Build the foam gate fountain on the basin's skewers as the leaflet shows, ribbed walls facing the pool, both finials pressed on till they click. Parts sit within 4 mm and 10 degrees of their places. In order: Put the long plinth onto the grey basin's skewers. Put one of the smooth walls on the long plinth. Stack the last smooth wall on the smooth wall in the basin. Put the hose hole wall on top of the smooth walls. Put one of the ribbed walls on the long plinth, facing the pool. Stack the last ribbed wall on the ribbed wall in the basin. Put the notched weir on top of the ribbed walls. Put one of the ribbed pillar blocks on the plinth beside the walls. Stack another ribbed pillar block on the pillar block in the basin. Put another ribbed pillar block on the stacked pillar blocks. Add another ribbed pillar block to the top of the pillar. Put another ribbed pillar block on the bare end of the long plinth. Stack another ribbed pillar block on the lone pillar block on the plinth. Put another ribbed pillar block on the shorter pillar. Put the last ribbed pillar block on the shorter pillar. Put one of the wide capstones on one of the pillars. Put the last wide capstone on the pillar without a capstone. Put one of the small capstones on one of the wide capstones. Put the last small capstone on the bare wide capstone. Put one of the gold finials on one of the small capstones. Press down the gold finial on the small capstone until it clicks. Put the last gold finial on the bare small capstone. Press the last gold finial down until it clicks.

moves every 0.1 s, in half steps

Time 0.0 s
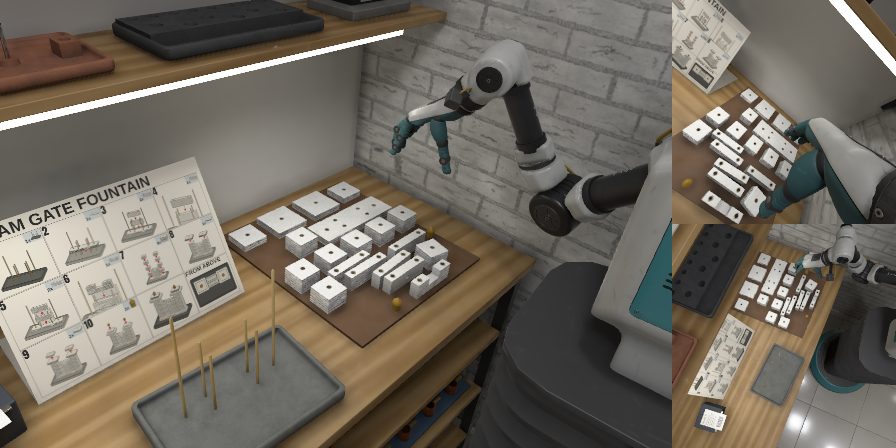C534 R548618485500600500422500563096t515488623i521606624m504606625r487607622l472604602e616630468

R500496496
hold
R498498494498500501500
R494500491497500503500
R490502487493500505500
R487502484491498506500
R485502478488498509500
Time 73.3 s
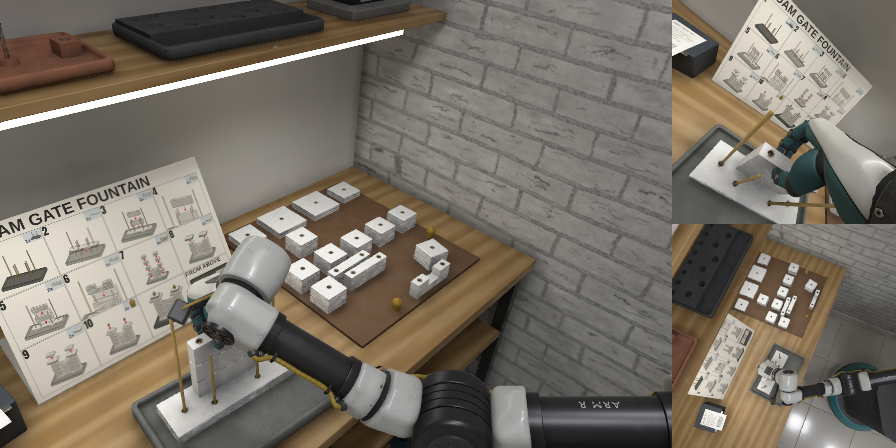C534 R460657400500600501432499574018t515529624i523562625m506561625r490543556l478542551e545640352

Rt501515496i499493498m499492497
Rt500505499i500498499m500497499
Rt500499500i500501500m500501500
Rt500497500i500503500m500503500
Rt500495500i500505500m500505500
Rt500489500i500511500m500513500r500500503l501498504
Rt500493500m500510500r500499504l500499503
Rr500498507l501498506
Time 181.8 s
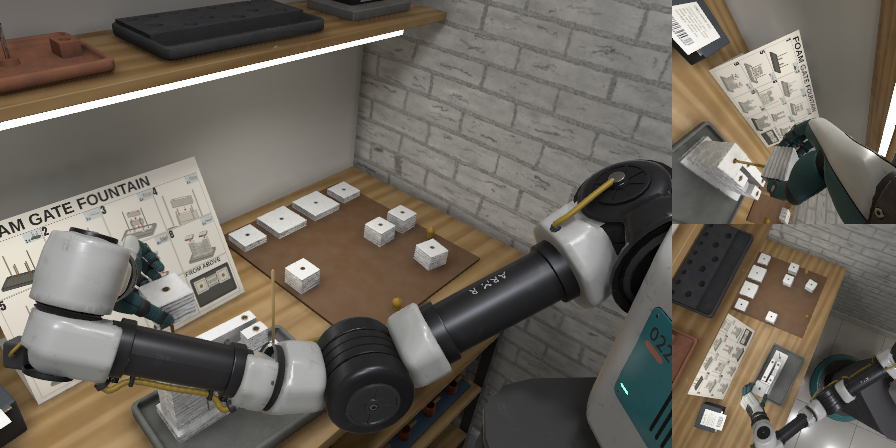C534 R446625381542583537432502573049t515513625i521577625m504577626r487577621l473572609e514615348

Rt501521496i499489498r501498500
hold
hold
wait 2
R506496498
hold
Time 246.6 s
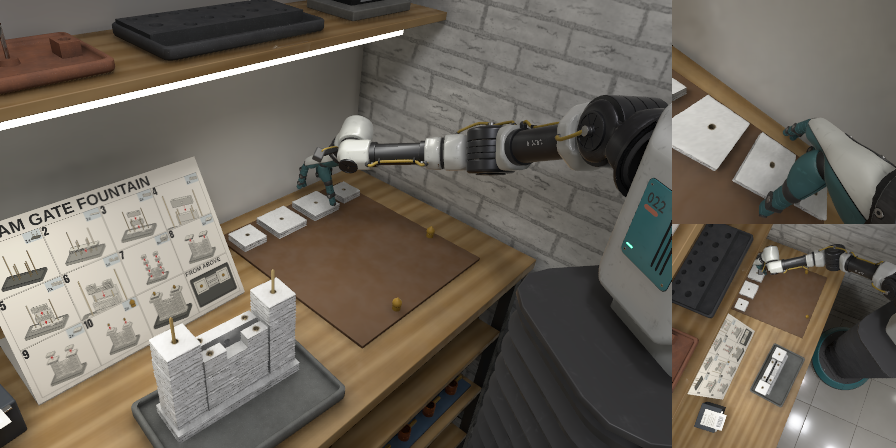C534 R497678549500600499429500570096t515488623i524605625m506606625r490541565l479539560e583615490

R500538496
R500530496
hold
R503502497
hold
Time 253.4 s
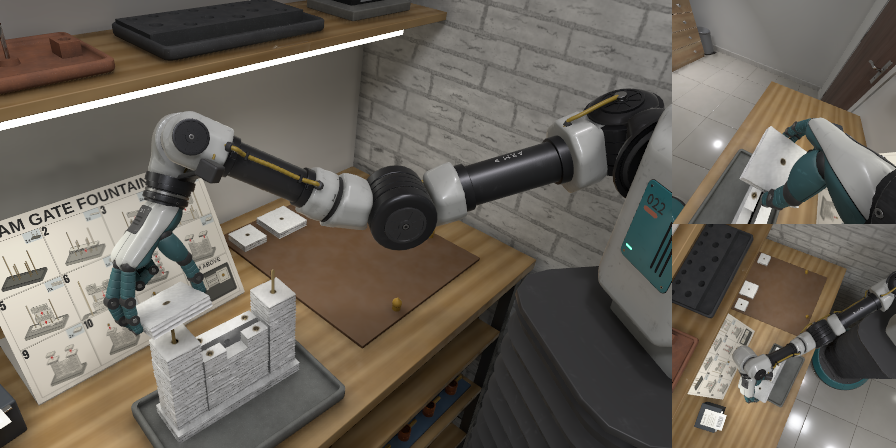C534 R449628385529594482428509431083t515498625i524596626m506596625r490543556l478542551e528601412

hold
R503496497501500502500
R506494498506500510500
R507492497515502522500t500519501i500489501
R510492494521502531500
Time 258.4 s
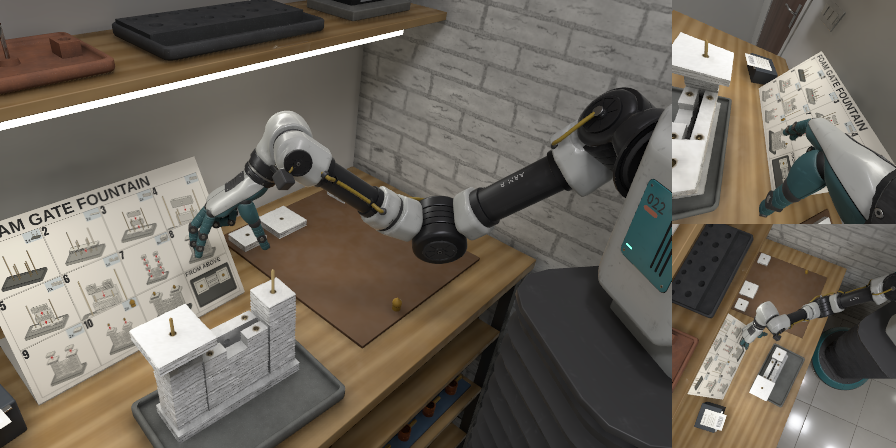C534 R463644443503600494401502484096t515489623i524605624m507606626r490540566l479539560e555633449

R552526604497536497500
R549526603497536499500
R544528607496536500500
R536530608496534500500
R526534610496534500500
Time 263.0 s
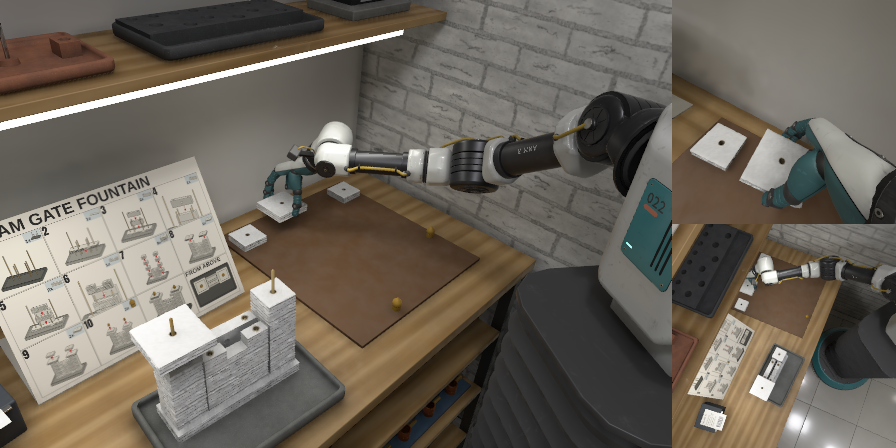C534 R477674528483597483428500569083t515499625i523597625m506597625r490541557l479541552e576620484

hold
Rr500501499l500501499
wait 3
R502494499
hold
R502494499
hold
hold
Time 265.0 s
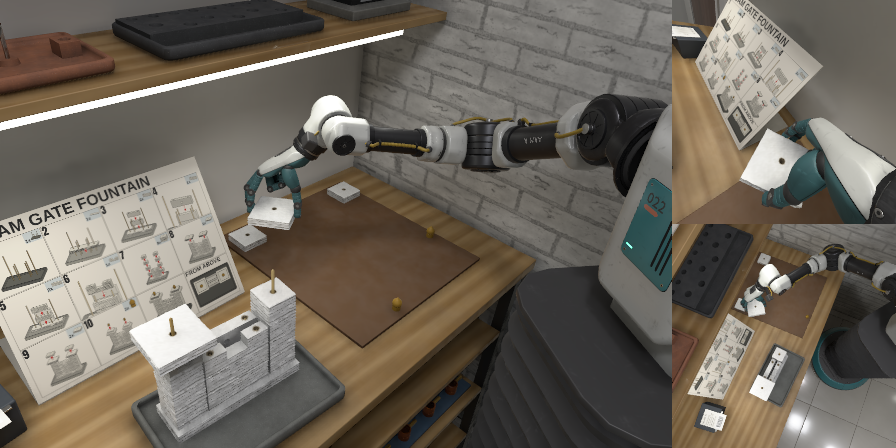C534 R476649481500597477401504515083t515499625i523597625m506597625r490542556l478542551e582613491

R500440386496458500500
R501444388496460501500
R504444389496460501500
R506442388496458501500
R506444388497458503500
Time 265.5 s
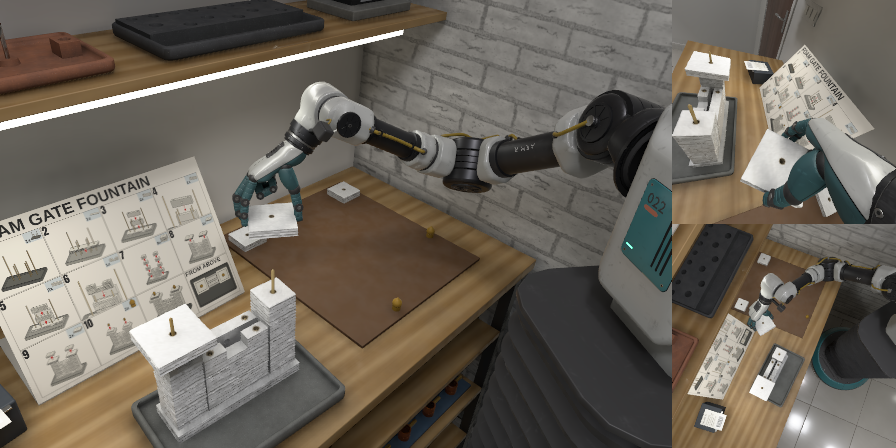C534 R478637455507597476402503483083t514499625i523596625m506597625r490543556l478542551e572619483

R506446388497458503500
R507448386497458503500t502519501
R509454387497458503500
R511470386499456503500
R512484392501458504500
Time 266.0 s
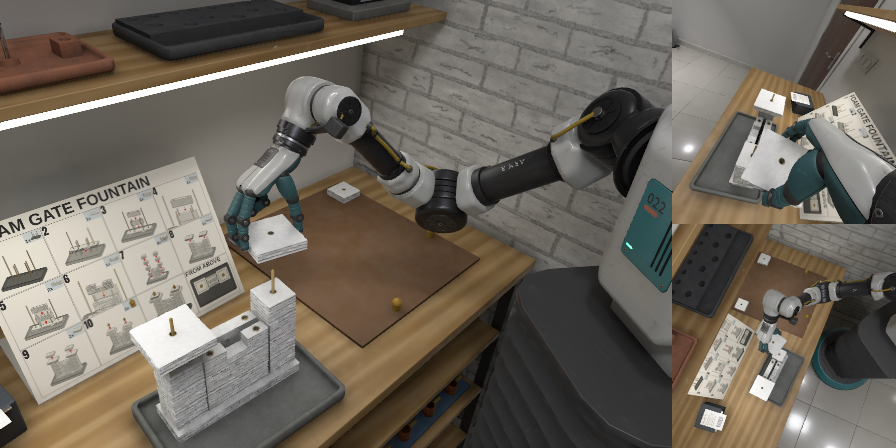C534 R481625424513597479417499444083t515499625i523596625m506597625r490543556l478542551e557627461

R511498414503468503500
R510504442503478501500
R506504472
R505500490500496500500
hold
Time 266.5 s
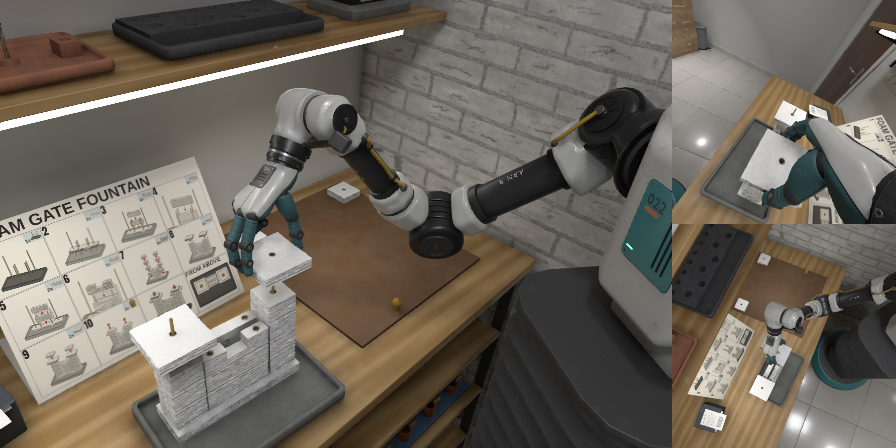C534 R482626414515597482426499433083t515499625i523596625m506597625r490543556l478542551e552631447

hold
hold
hold
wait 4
R504502499
R504510499
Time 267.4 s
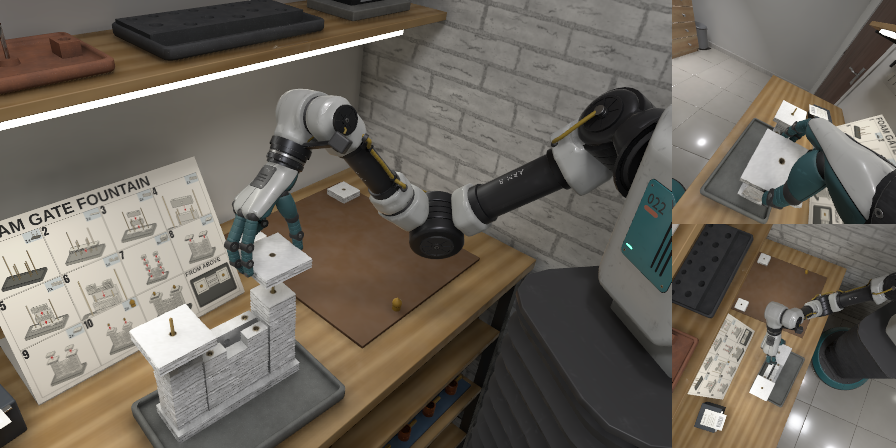C534 R482627414515597482426499433083t515499625i523596625m506597625r490543556l478542551e552631447

R504514499503500501500
R504516499
R503516497
R503518497
R504526499
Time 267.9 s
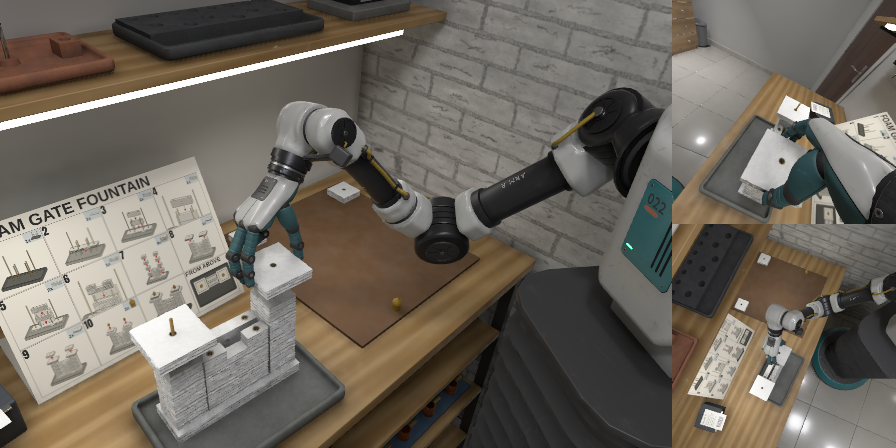C534 R483632414515597483426500433083t515499625i523596625m506597625r490543556l478542551e555633446

R502538499
R502542499
R501536497
R503522497
R503510497
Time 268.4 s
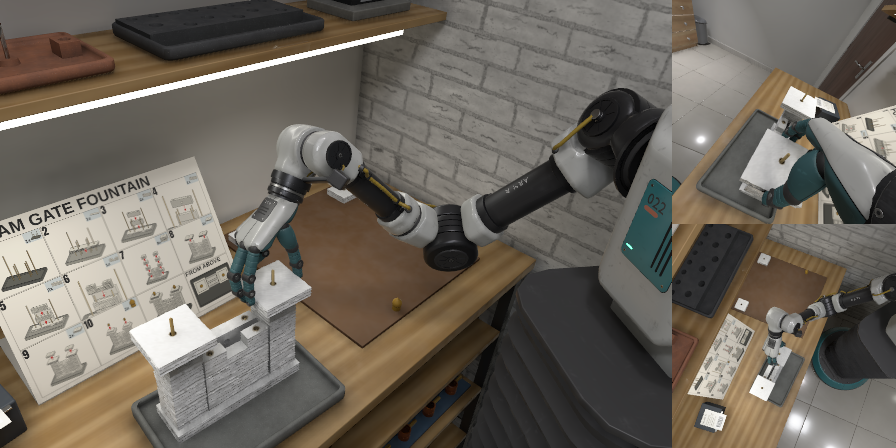C534 R483641414515597483426500433083t515499625i523596625m506597625r490543556l478542551e559637446

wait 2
Rt500510501i500495501m500495500
Rt499500500i500499500m500499500
Rt500498500i500502500m500502500
Rt500497500i500504500m500504500
Rt500493499i500508499m500509500r500499502l500499501
R502496499t500492498r500500504l501497503
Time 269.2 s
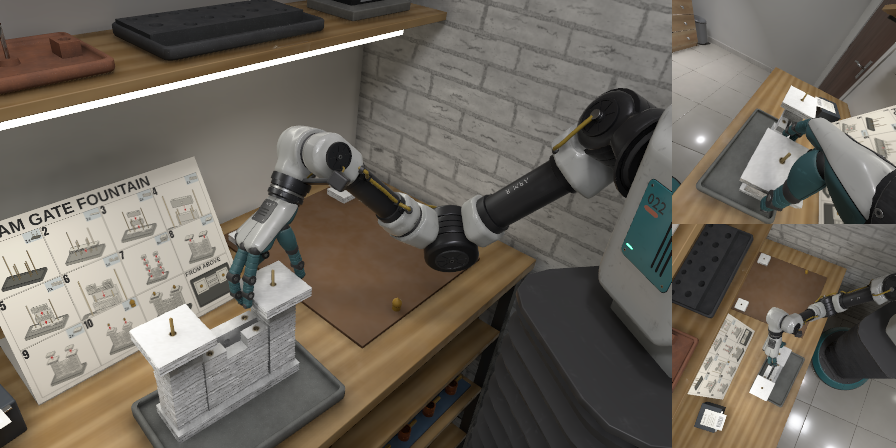C534 R483642414515597483426500433096t515491624i524604625m506604626r490542557l478541551e559637446

Rt500495499r500499503l500499504
Rm500501500r500498506l500499503
Rr500498505l501499505
Rr500499505
R496488506r500500502l501500504
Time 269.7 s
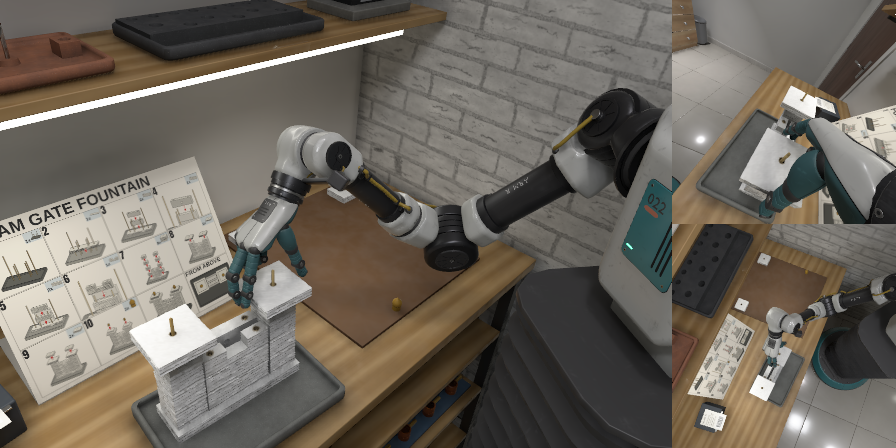C534 R482642414515597483426500433096t515488623i524606624m506607625r490540565l479539558e559637446

R483472522500502500500r500500502
R474464544500508500500t500512501i500492501m500488500l500500501
R472470567500516500500
R479488588502528499500t500506501i500493501m500490500
R488508606502540499500t500502500i500495500
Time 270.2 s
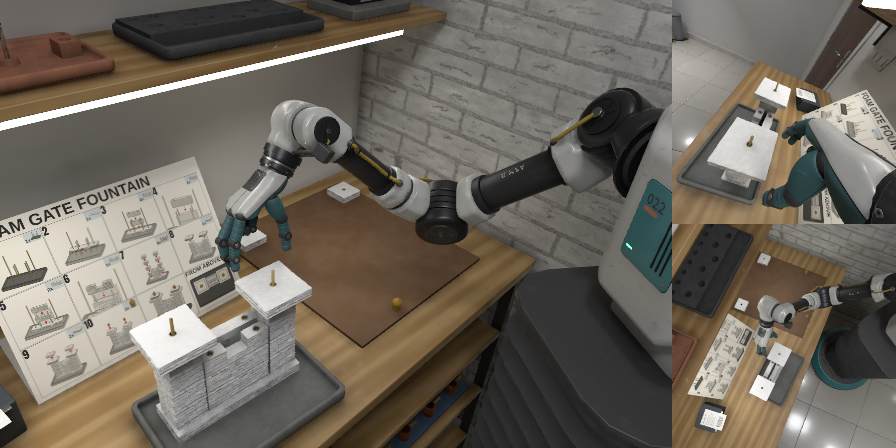C534 R475637430513597481416500445083t515498625i524597625m506595625r490540566l479539560e557630456

R497526613501550497500t500504500i500498500m500499500
R503534613501554497500t500511501i500496501m500497500r500500498l500500498
R504538610504554499500t500502500i500498500m500498500r500500499l500500499
R504542610504554499500t500497500m500500499r500500501l500500501
R502546609502554499500t500495499m500501500r500500501l500500501
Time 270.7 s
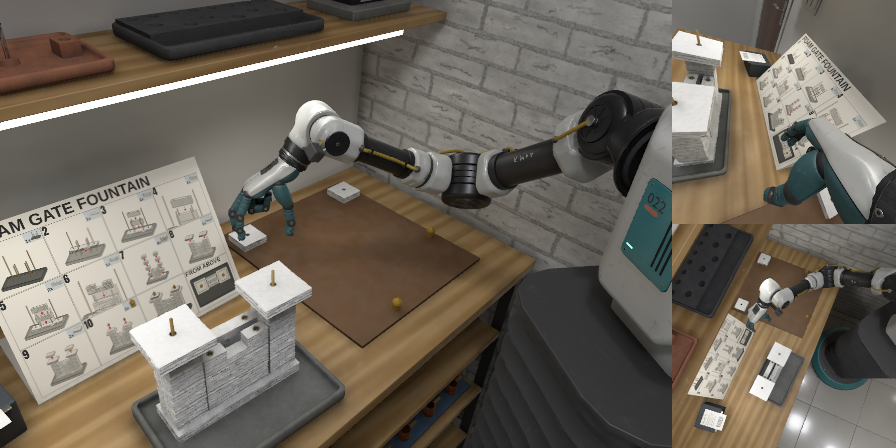C534 R475647460505597478401503489076t515502625i523593626m506593625r490540566l479539559e571625477

R498546610502554499500
R491548609503554501500
R481550604501552502500
R471552597501552502500
R462554594501552502500
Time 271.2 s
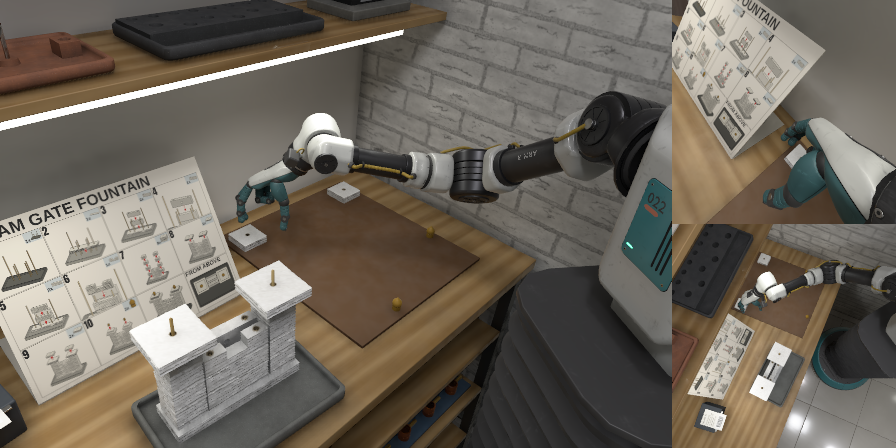C534 R469660487494597478407503536078t515501624i524593625m506593625r490540566l478539560e575624481

R457556594501552504500
R457556592501550504500
R462550579501546504500
R471536558501536504500
R483522534501524504500
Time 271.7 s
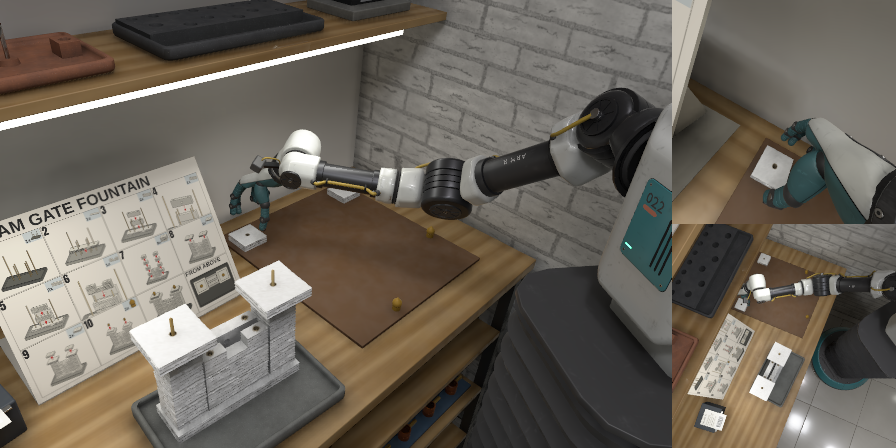C534 R459673508484597482427501568078t515501624i524593625m506593625r490540566l478539560e561625469

R492508514
hold
hold
hold
hold
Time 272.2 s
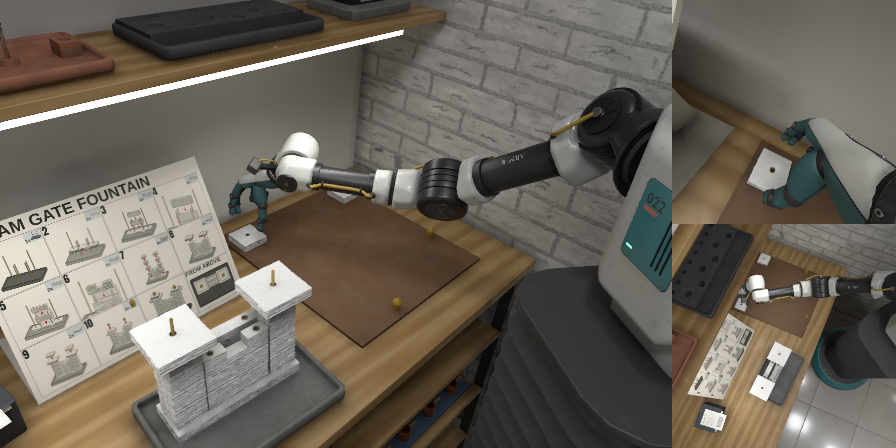C534 R458674509483597483429500570078t515501624i524593625m506593625r490540566l478539560e558624467

R503512497
R503530497
R502542495
R500538496
R503534497
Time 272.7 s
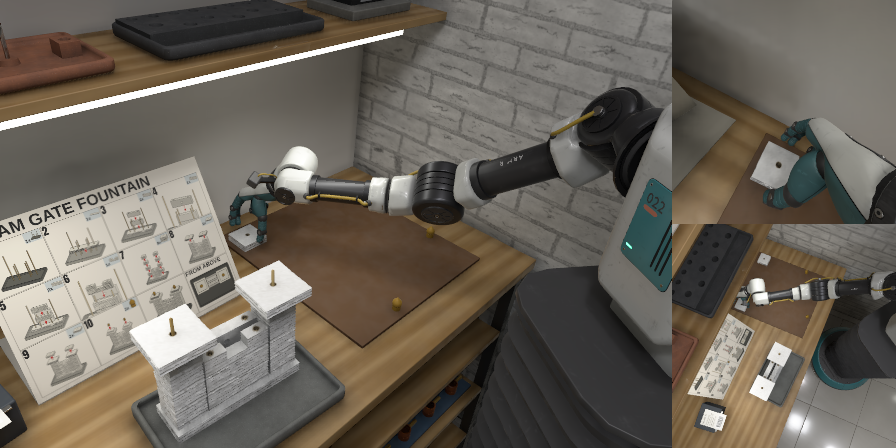C534 R458683509483597482429500570078t515501624i524593625m506593625r490540566l478539560e556625464

R504526499
R503514497
hold
hold
Rt500507500i500494500m500494500
Rt500513500i500488500m500488500
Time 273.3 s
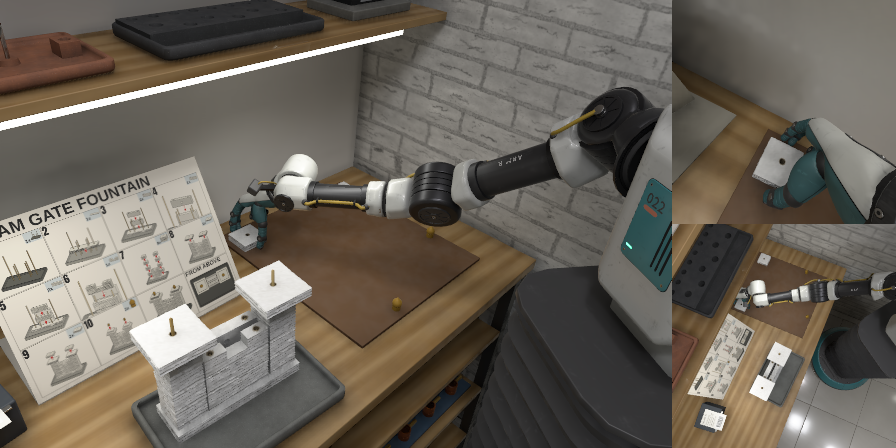C534 R458686509483597483429500570075t515502624i523591625m506592625r490540566l478539560e554624462

Ri500489500m500488500
Rt500505500i500499500m500498500
Rt500513500i500497500m500498499r500500497l501501498
Rt501521499i499493500m500494499
Rt501520498i499491499m500491498r500500497l501500497
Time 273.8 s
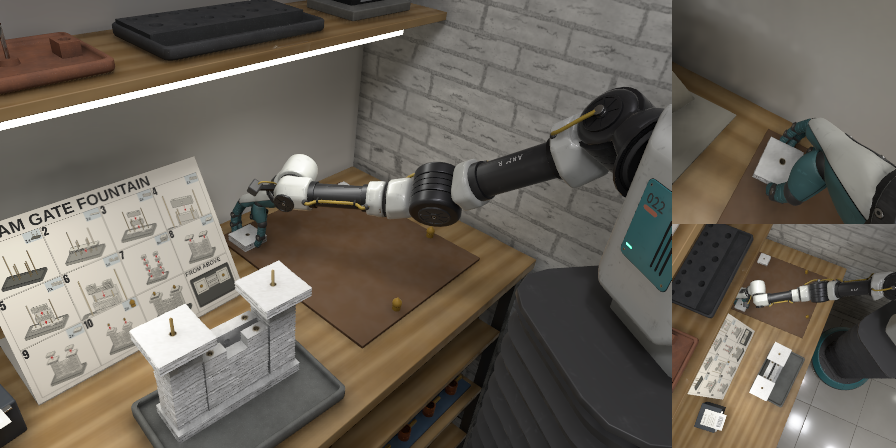C534 R458686509483597483429500570061t515510625i524586626m506586625r490540564l479540558e554624462

Rt501520497i499488499m500489498r500500497l500500498
R504492499m500488498r500500497l500500498
R504482499r500500497l500500498
R504470499r500500497l500501498
R503456497
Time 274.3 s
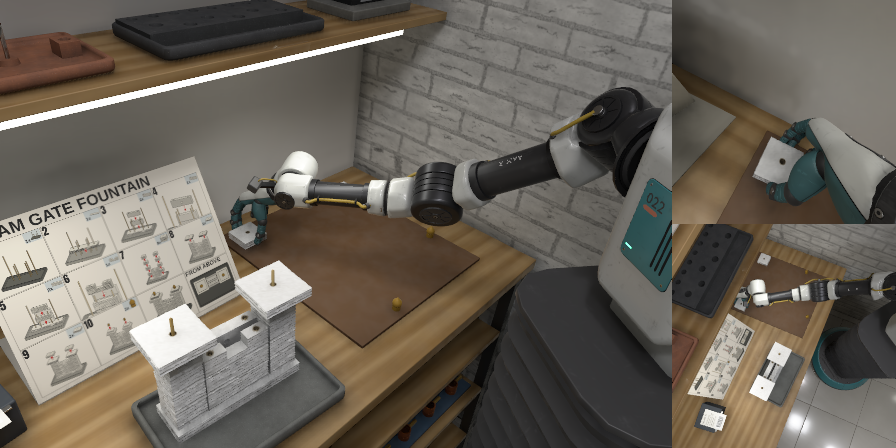C534 R458685509483597483429500570059t515510624i523585625m507585625r490540560l479540555e555625463

R503446497m499490499r500501497l500501498
R503444497
R502448499
R501466497r499501499l500501498
hold
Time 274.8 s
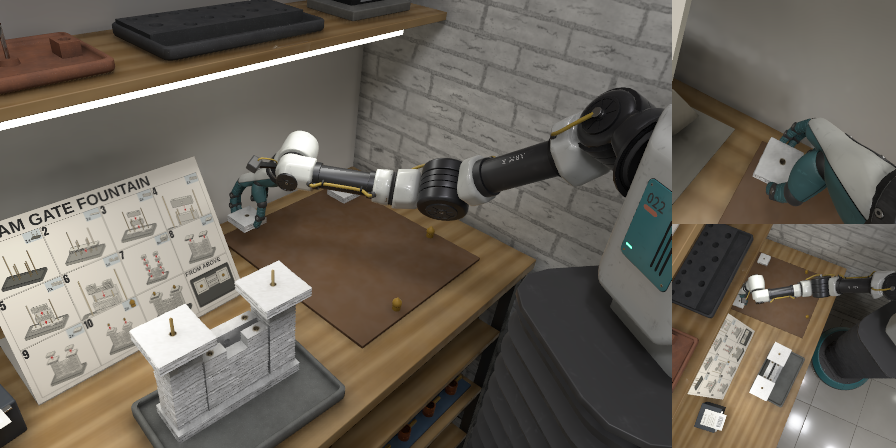C534 R458672509483597483429500570059t515510624i523585625m506585625r490541557l478541552e558624467

hold
R504496499r500502499
hold
R504492494500498500500
R511478472500488500500
R518462448499474498500
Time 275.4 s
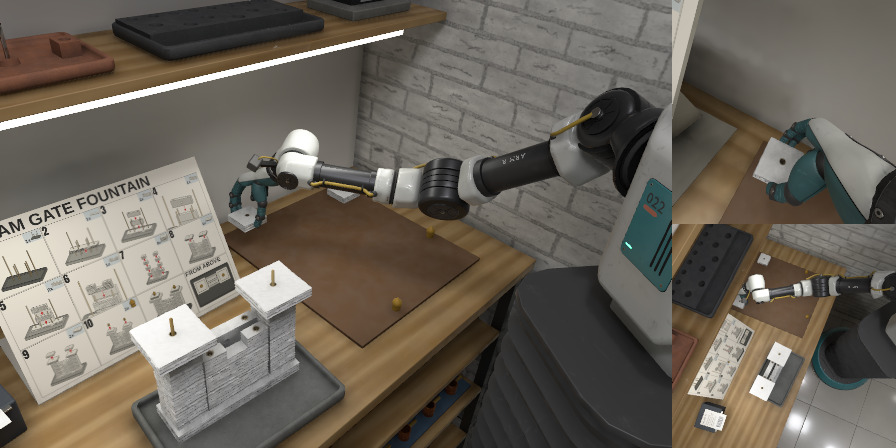C534 R458671507484597482426500568059t515510624i523585625m506585625r490543556l478542551e560625468

R526446423499464498500
R530438407499456498500
R533436399499454498500
R531436398499452496500
R528436397499452496500
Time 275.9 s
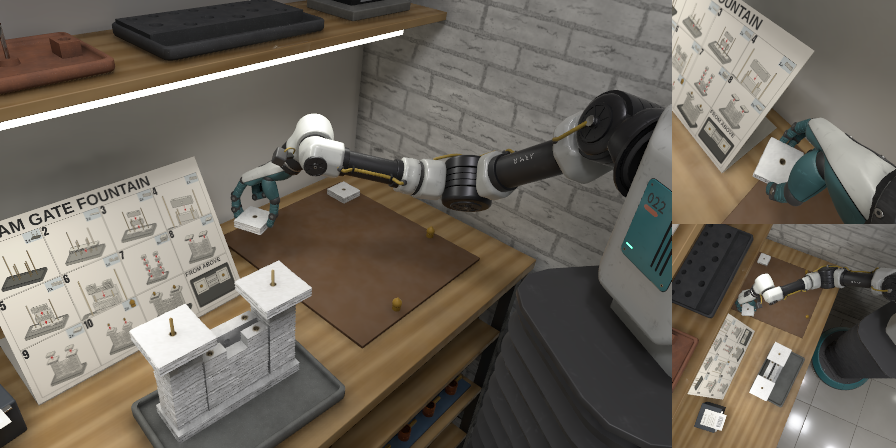C534 R466657484493597478407501537059t515510624i523585625m506585625r490543556l478542551e572625477

R526436397499454498500
R524436396497454499500
R520438393497452499500
R518438392497452499500
R517438390496452501500
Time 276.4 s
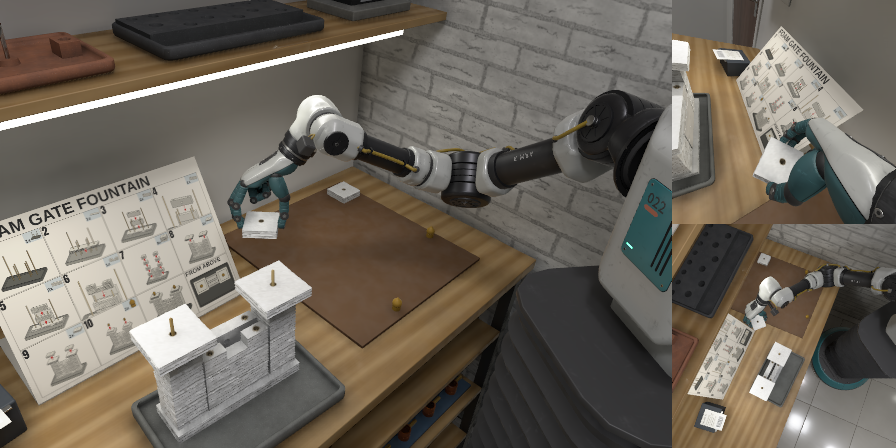C534 R473642458503597477400502497059t515510624i523585625m506585625r490543556l478542551e570624477

R517440390496452501500
R517442390496452501500
R519444389496450501500
R521448389496450501500
R520462393499454503500
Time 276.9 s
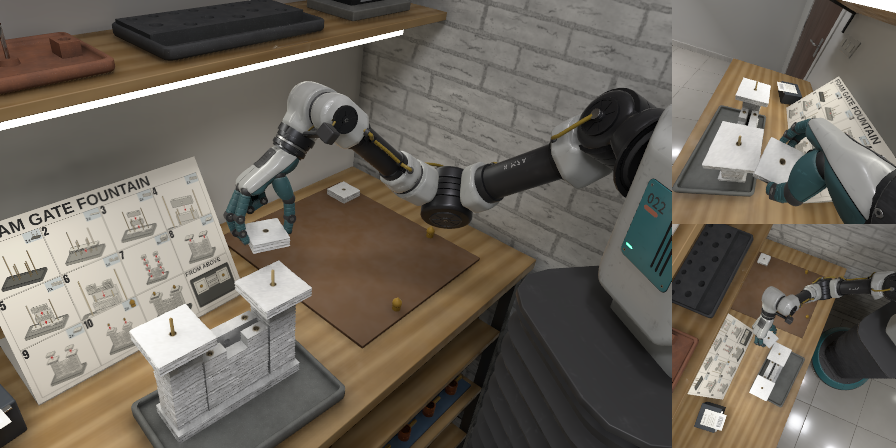C534 R478629431511597478410500456059t515510624i523585625m506585625r490543556l478542551e559628463

R523474399499456503500
R521488421501466502500
R516498447500476500500
R511500472500488500500
hold
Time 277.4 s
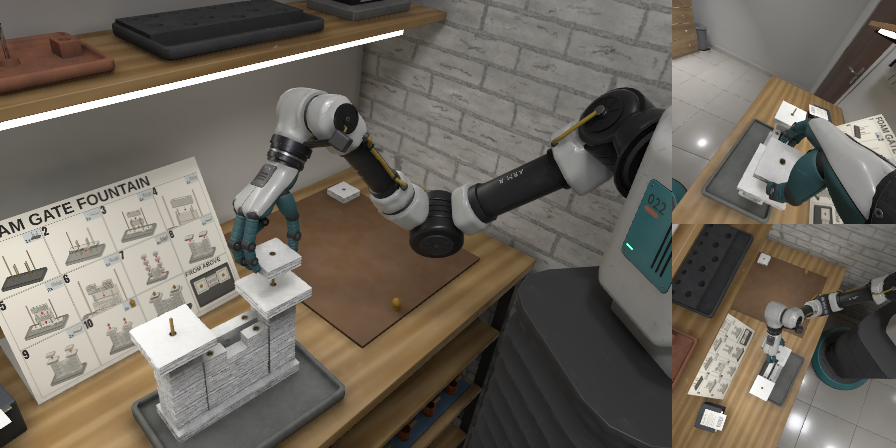C534 R483626414516597481425499433059t515510624i523585625m506585625r490543556l478542551e552631447

hold
R501498497
hold
hold
hold
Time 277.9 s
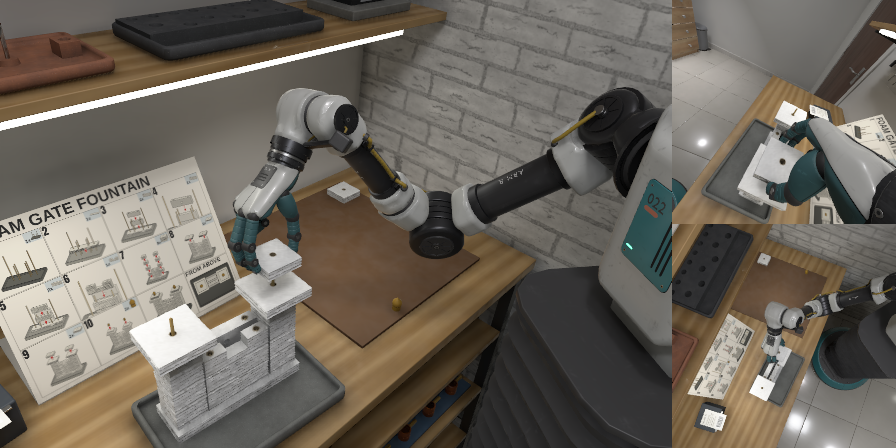C534 R483626414516597481426499433059t515510624i523585625m506585625r490543556l478542551e552631447

R503504497
R503514497502502499500
R503520497
R502518499
R502518499
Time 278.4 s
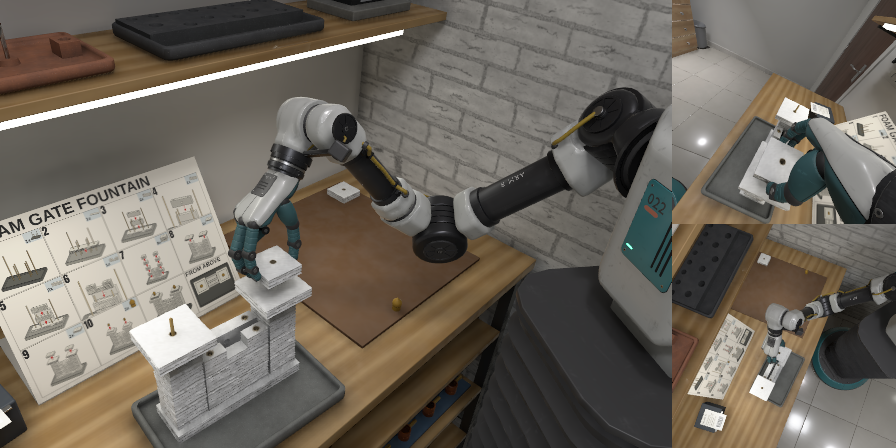C534 R483630413516597482425500434059t515510624i523585625m506585625r490543556l478542551e554633446

R502522499
R503528497
R503530497
R504520499
hold
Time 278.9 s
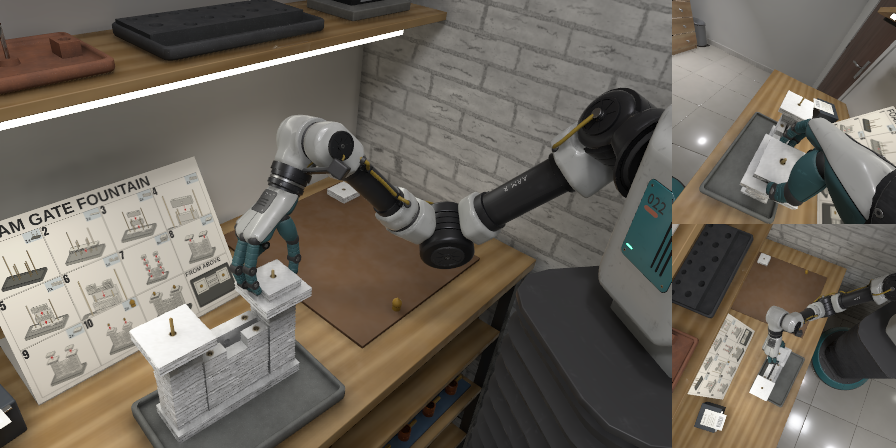C534 R483637413516597482425500434059t515510624i523585625m506585625r490543556l478542551e557636446

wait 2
R501498497t501510499i500495500m500495499
Rt501500500i500499500m500499500
Rt500498500i500502500m500502500
Rt500497500i500504500m500504500
Rt499493500i500507500m500508500r500499502l500499501
Rm500508500r500496503l501497503
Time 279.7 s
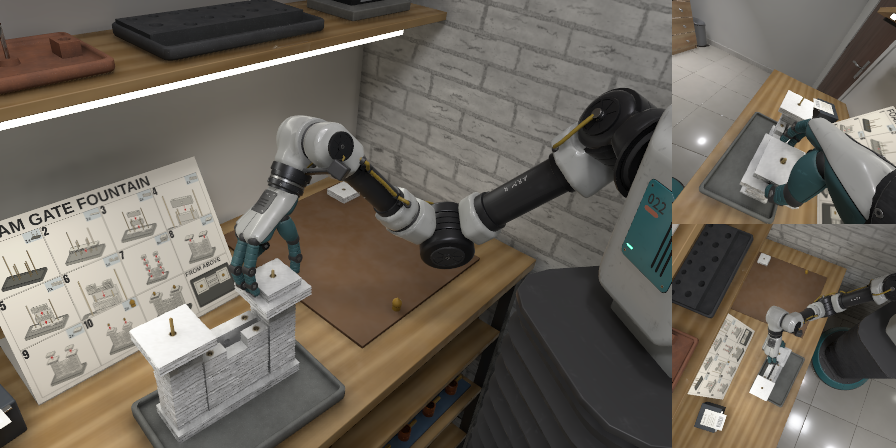C534 R483637414516597482425500434069t515505624i523589625m506589625r490543556l478542551e557636446

Rt500496500i500502500m500506500r500499505l500499504
Rm500503500r500499504l500499503
R499486503t500501500m500498500r500501505l501499505
R495468509m500497500r500499505
R490452530502504499500t500499500i500502500m500499500l501500504
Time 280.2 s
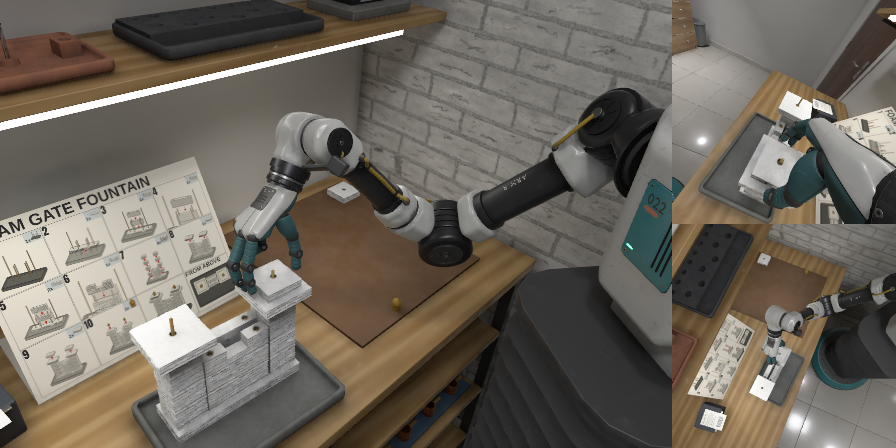C534 R482635414516597482425500434075t515502624i523592625m506593625r490541564l479539558e556634446

R490450558504510499500r500500502
R497466585505518496500r500500501
R508496602505526496500t500499500
R516518612507530495500
R520530612508530493500
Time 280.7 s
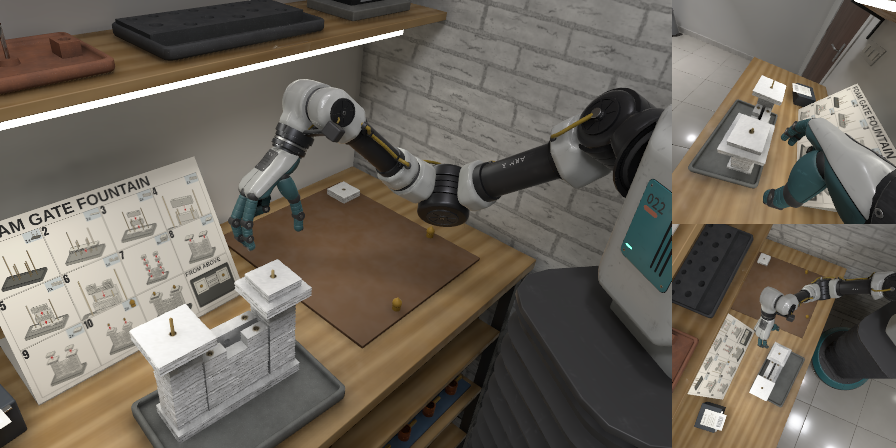C534 R481631436516597484415505448078t515500624i523593625m506593625r490540566l479539560e560625468

R520534610508530493500
R520538610509532494500
R522538610509532494500
R522540610510532492500
R522538610510530492500
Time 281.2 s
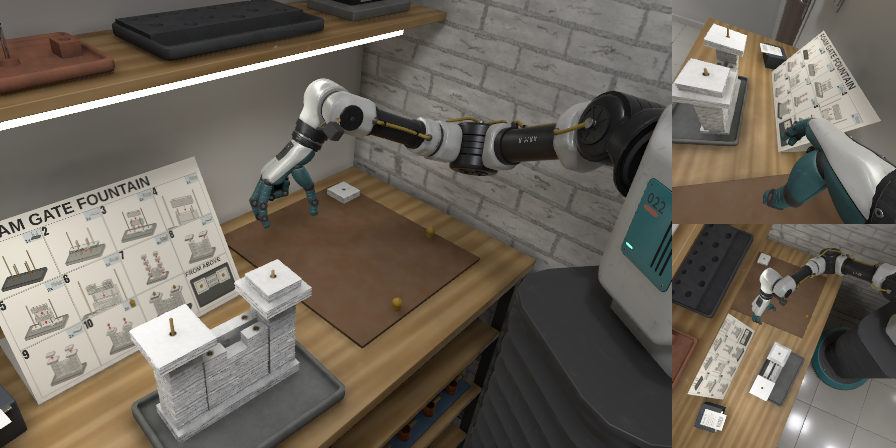C534 R486641466518597486404514474078t515500624i523593625m506593625r490540566l479539560e577611490

R521538608509530494500
R522538610509530494500
R522538610509532494500
R522538610509532494500
R520540610510532494500
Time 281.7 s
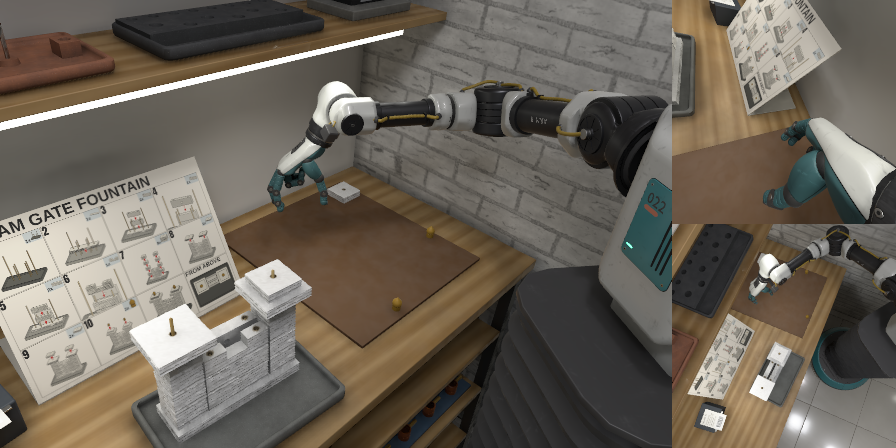C534 R490652495520597488402520502078t515500624i523593625m506593625r490540566l479539560e586595500

R523540607509530496500
R526538606509530496500
R532536610510532498500
R535534606509532501500
R540532607510532505500
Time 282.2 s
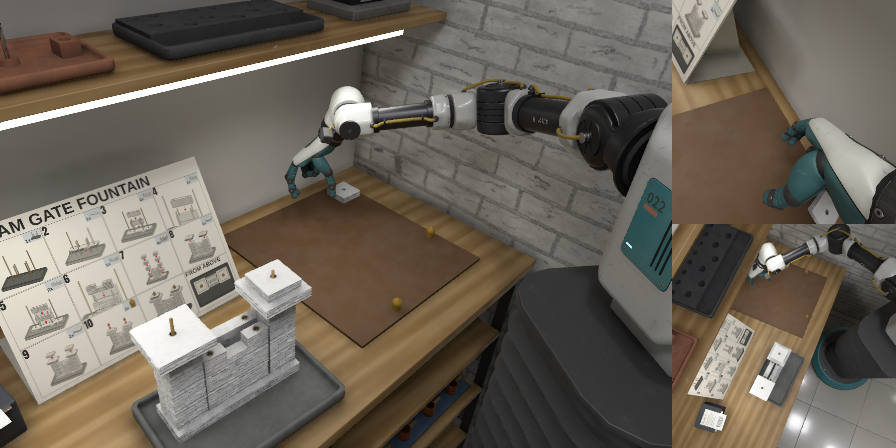C534 R496662524519598489407521531078t515500624i523593625m506593625r490540566l479539560e587595501

R542528606511532506500
R548528606512532508500
R551526602511532511500
R556522598511530511500
R560522597511532513500
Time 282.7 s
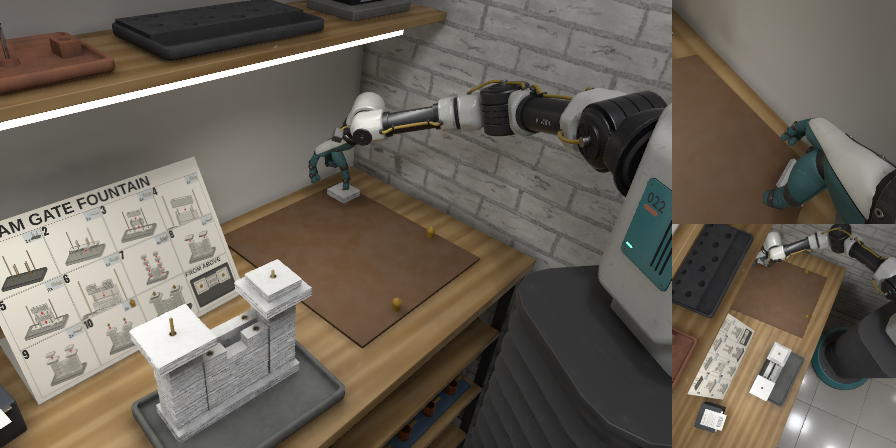C534 R507670552509599494418511557078t515500624i523593625m506593625r490540566l479539560e590596501

R555518586511528513500
R545512564511522511500
R530506538509514507500
R516502513
hold
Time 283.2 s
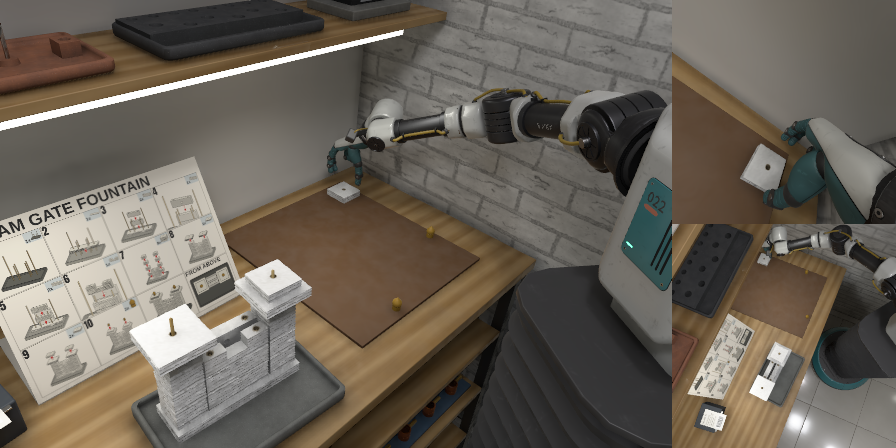C534 R516674568500600500429500570078t515500624i523593625m506593625r490540566l479539560e592599500

R500492494500500500500
R502494495
hold
hold
R502510495
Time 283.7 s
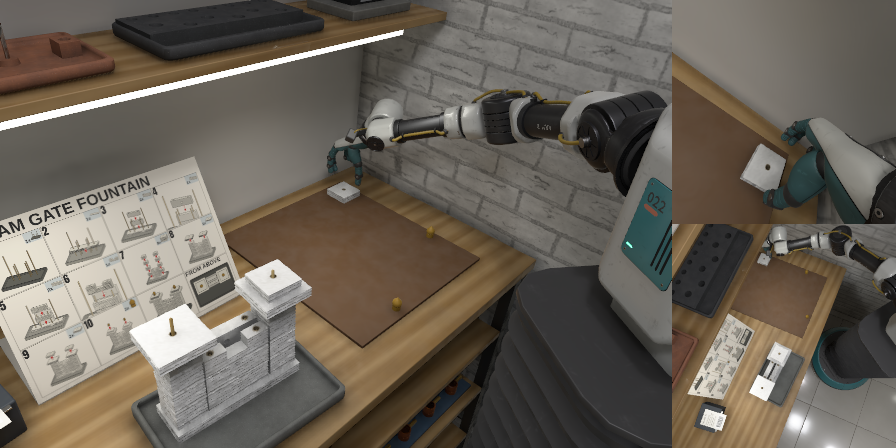C534 R515674568500600500429500570078t515500624i523593625m506593625r490540566l479539560e591600500

R500528496
R500542494
R500540494
R502536495
R502528495
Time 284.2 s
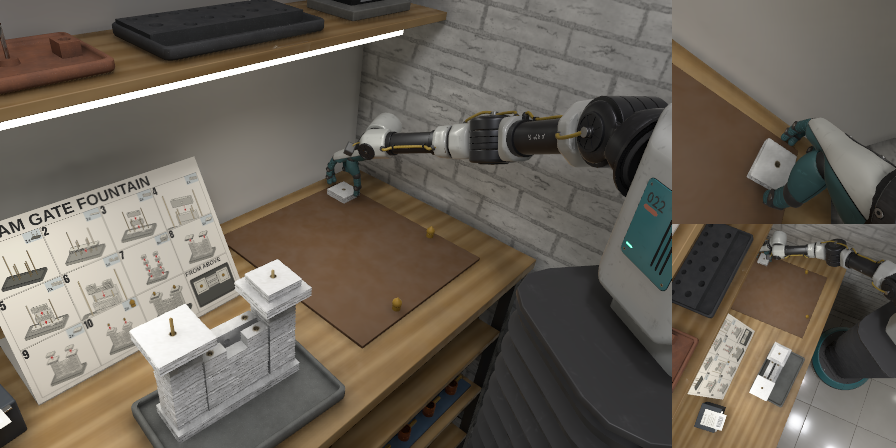C534 R515684568500600499429500570078t515500624i523593625m506593625r490540566l479539560e584610493

R503512492
R503500492
hold
Rt500507500i500494500m500494500
Rt500513500i500487500m500488500
